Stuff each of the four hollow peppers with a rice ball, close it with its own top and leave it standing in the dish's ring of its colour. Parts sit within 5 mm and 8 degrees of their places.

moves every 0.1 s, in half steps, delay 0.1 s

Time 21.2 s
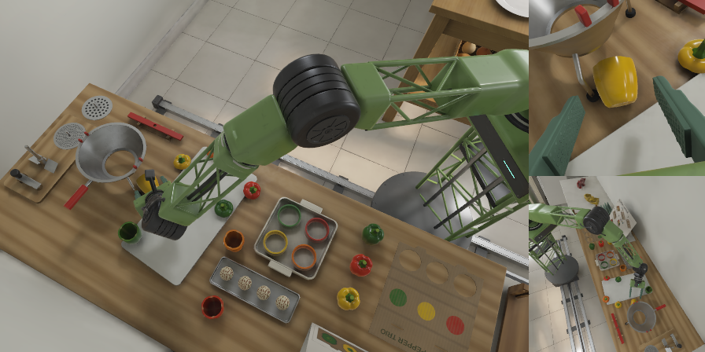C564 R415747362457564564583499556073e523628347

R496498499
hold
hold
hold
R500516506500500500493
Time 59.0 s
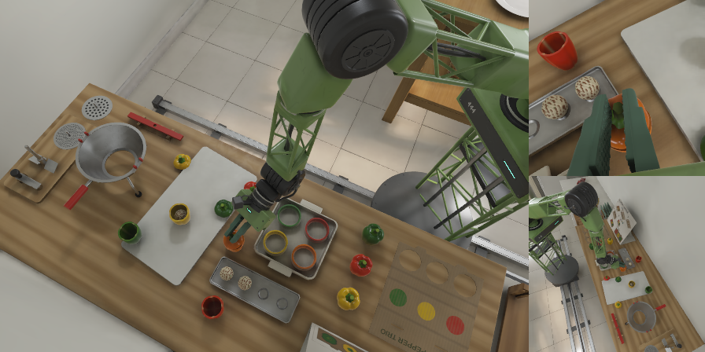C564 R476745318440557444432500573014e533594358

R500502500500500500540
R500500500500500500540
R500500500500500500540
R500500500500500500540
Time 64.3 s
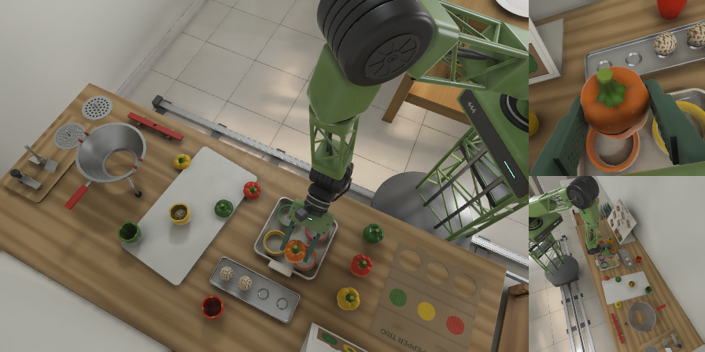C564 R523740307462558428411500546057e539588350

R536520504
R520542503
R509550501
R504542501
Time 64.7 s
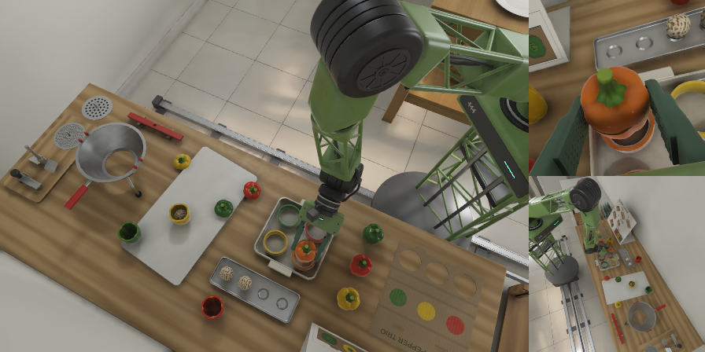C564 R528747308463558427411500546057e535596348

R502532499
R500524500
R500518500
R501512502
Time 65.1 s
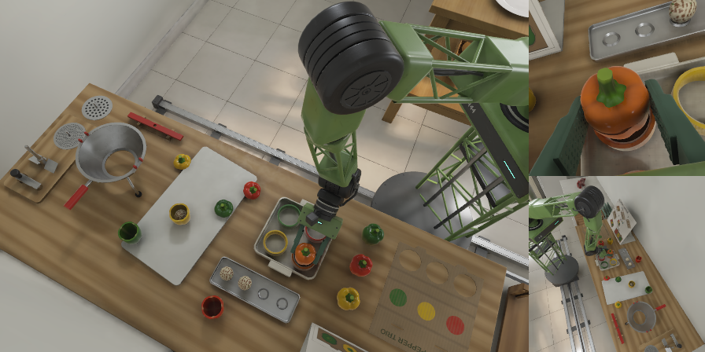C564 R529753308463558427411500545057e532603348

hold
R500500500500500500513
hold
hold
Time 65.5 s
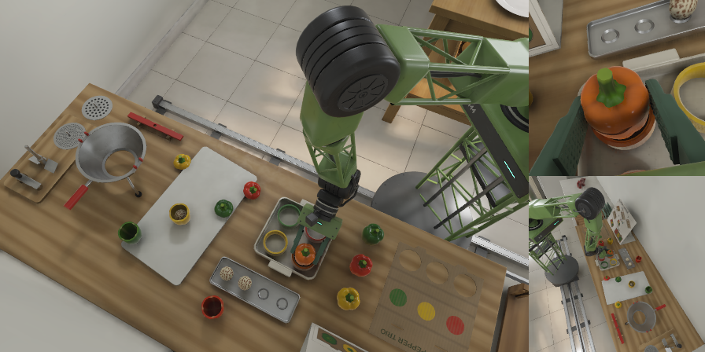C564 R529754308463558427411500546067e532603348

R500500500
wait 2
R500490500
R500480500
R500464500
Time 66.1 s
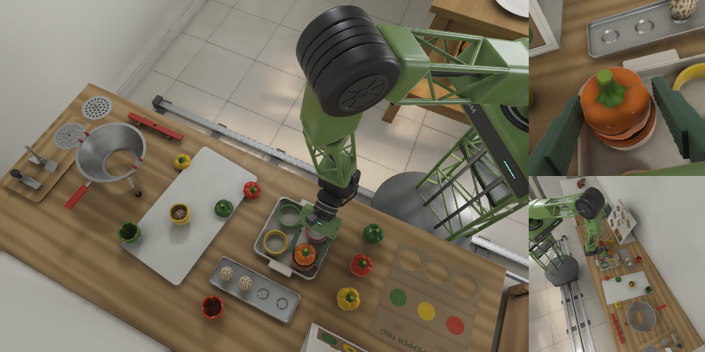C564 R529752308463558427411500545070e533601348

R497450499
R492426496
R485412495500502500477
R471424491
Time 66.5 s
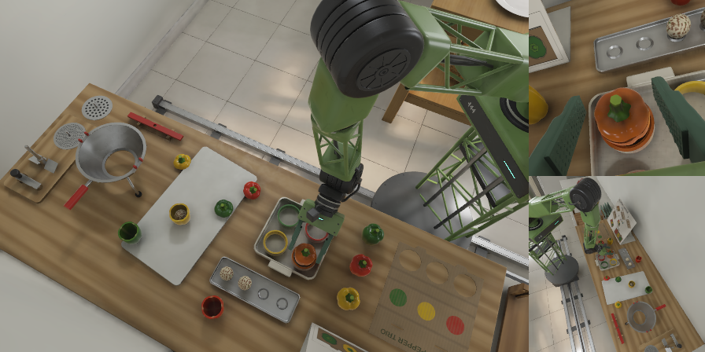C564 R527739308463558427411500546070e541585350

R456450484500502500500
R436492476500504500500
R422526471501506502500
R412552468499506503500
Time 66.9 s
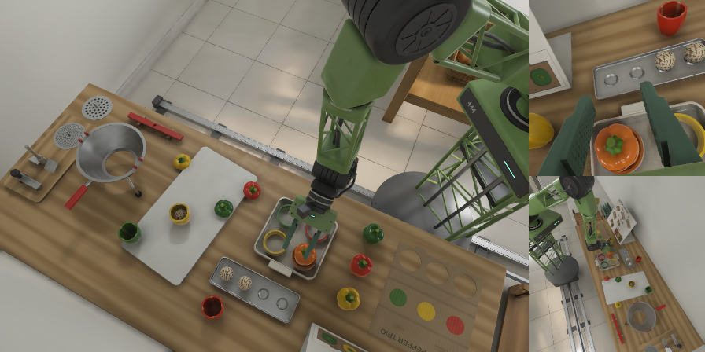C564 R516732304461558429412500548047e543581349

R409562467498506501500
R410562468498506501500
R415554471498506501500
R435538479
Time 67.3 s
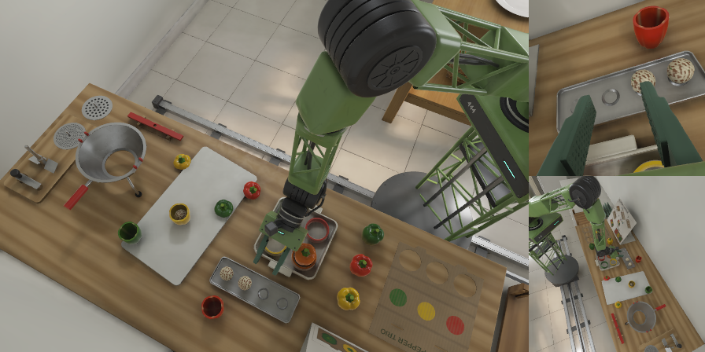C564 R497745296458557429414501551047e536595346

R457520486501504502500
R478508493
hold
hold
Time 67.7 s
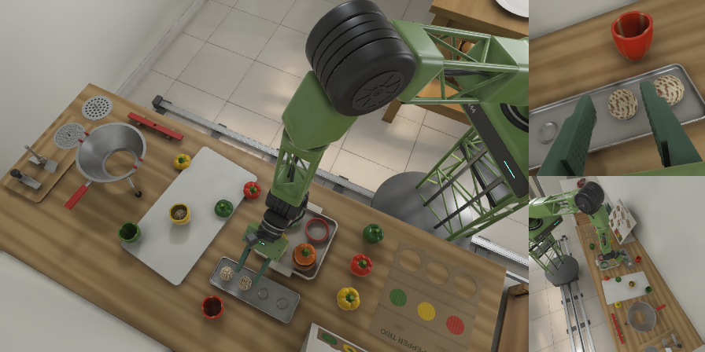C564 R489749294456557430415500553047e535599344

hold
R493514487
R486528478
R488538479
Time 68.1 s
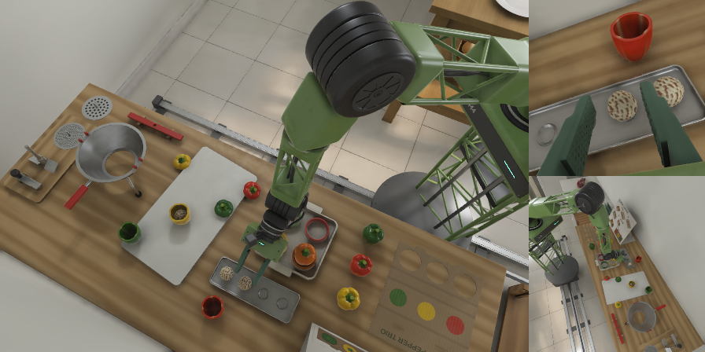C564 R487750292456557430415500553047e534602343

R493538487
R496532495
R499526498
R500512500
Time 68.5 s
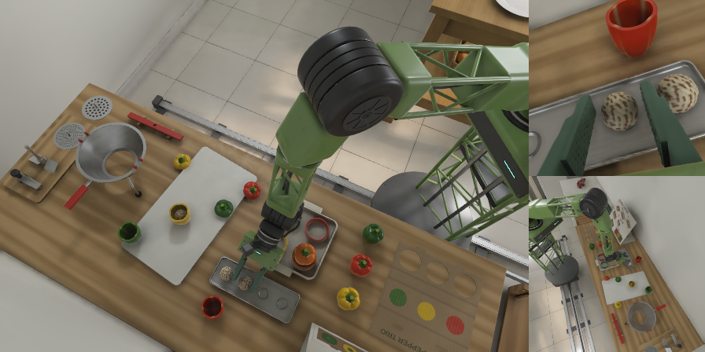C564 R486758290456557431415500553047e532609341

hold
hold
R500500500500500500487
hold
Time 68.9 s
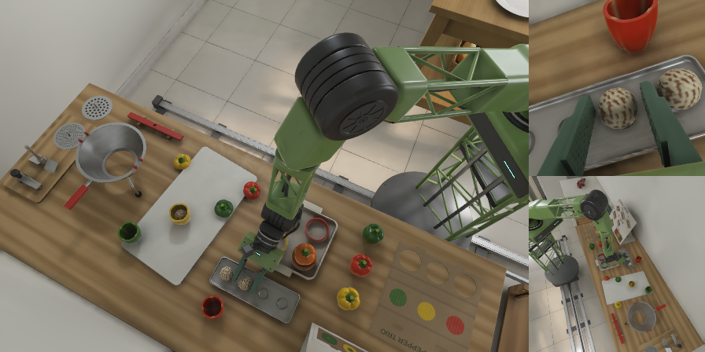C564 R486759290456557430415500553046e532609340

hold
hold
hold
hold
R500492500
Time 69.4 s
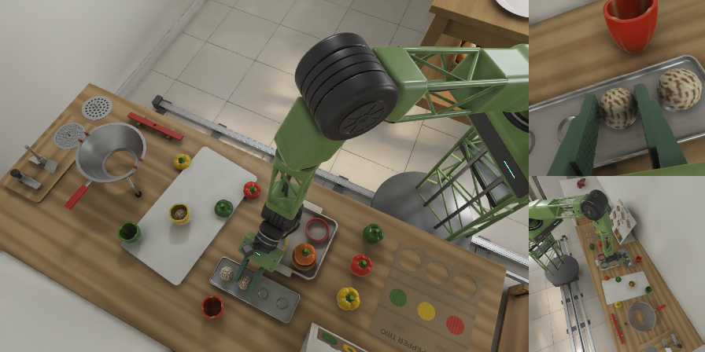C564 R486759290456557430415500553036e532609340

R500482500
R500470500
R497460499
R494444494500502500500
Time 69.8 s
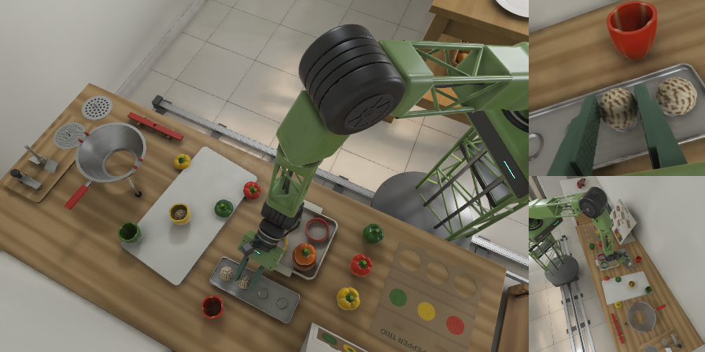C564 R486753289456557430415500553036e534603341

R485434486500504500500
R465440472498508501500
R448458461498510501500
R453482464498510501500
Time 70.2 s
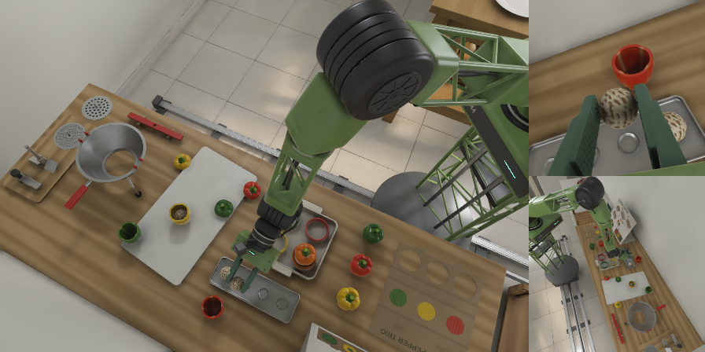C564 R479741284452556432418500558036e539595339

R467496473499508503500
R483502487
hold
hold
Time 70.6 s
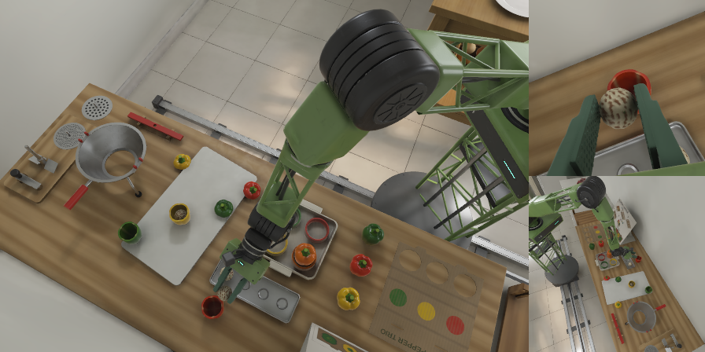C564 R474740280450555434420500560036e540596337

R500500500
R497500497
R485500488
R474502480
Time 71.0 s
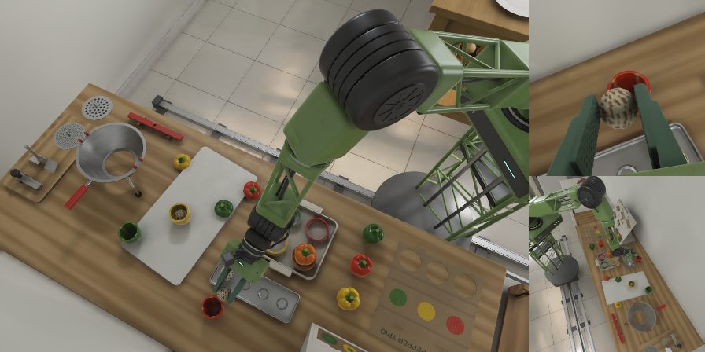C564 R473740279450555434420500560036e540596336

R464510470
R461516469
R474524480
R488530491
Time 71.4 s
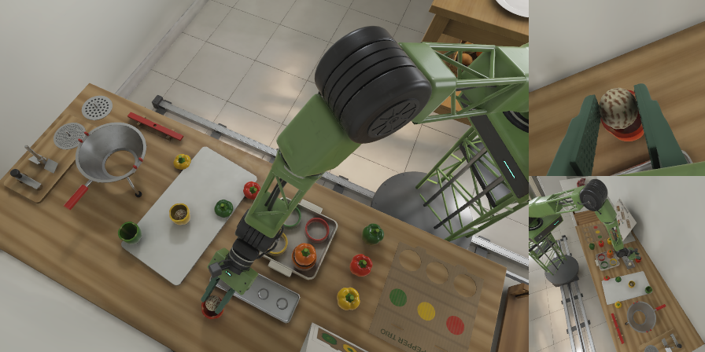C564 R465744274450555434420500560036e538602333

R497526499
R499518498
R502510499
R500504500500500500511
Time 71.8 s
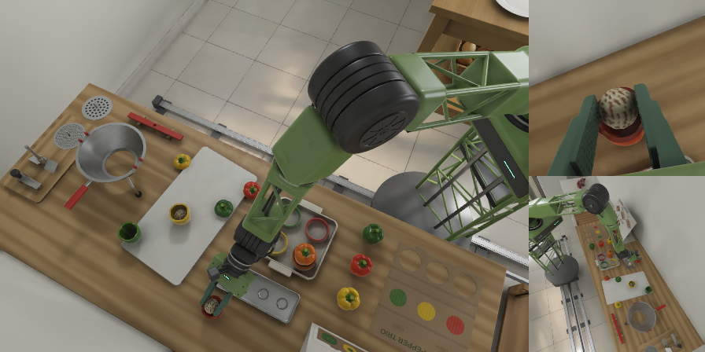C564 R465748273450555434420500560036e537606333

hold
hold
hold
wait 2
R501490502
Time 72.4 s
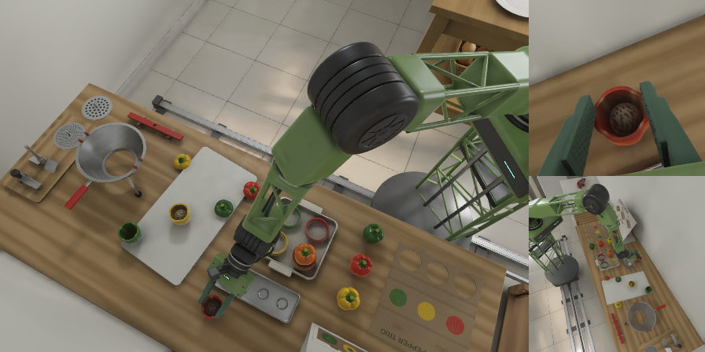C564 R465748273450555434420500560047e536606333

R501478504
R507470514500502500500
R513472529500504500500
R522488556499506498500
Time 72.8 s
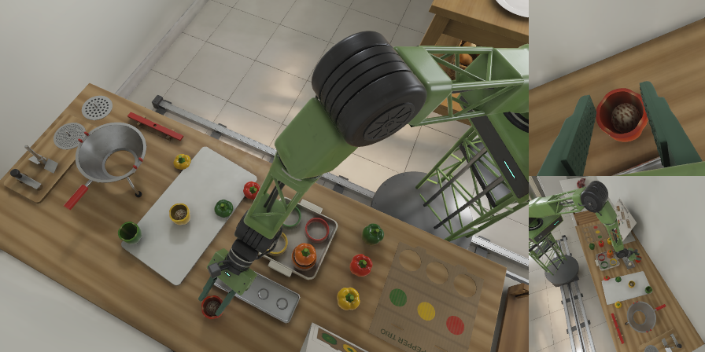C564 R467743277449555434421500562047e538600335

R530510578499506498500
R534524590502508499500
R532528584502508499500
R525522563500506500500
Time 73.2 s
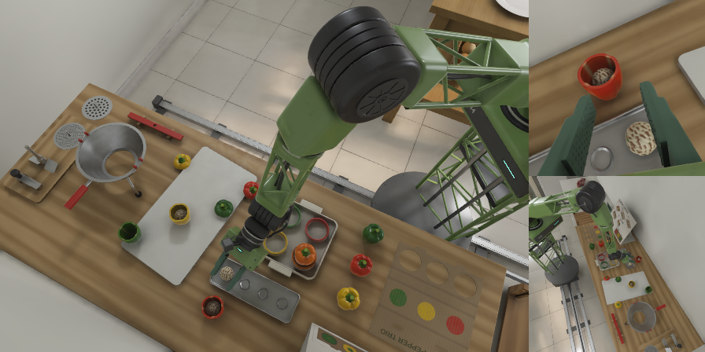C564 R474747295445556438425500566047e535599344

R515516541500504500500
R509508520
hold
hold
